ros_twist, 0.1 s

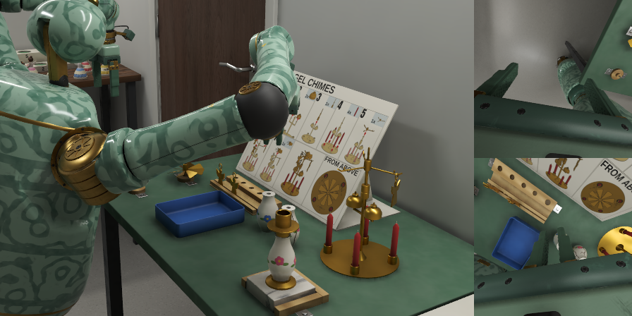R 552 -184 188, 15 14 -98, 70 -71 1, 17. L 390 366 203, 0 0 -100, 0 -100 0, 110. Base. Camera -239 -1266 636, 51 79 -35, 84 -54 1

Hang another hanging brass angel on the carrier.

right_twist: {linear: {x: -0.029, y: 0.201, z: -0.125}, angular: {x: -0.02, y: 0.03, z: 0.22}}
right_gripper: {position: 0.017}
left_twist: {linear: {x: 0.000, y: 0.000, z: 0.000}, angular: {x: 0.00, y: 0.00, z: 0.00}}
left_gripper: {position: 0.110}
cmd_vel: {linear: {x: 0.000, y: 0.000}, angular: {z: 0.00}}
